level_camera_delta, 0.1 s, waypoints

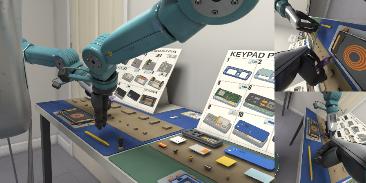R -95 206 581, 0 100 0, -6 0 100, 1, tips 16 38 124, 25 54 125, 6 55 124. L -107 214 772, 42 82 38, -68 0 73, 8, tips 17 -31 106, 19 -62 108, 6 -45 63. Base. Camera 252, 1 19 98, 100 -4 0

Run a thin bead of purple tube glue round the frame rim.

R501500500500500500499t499505499i499497499m500497498 L496500504500499500492t499495498i501508496m500500500 B500500500
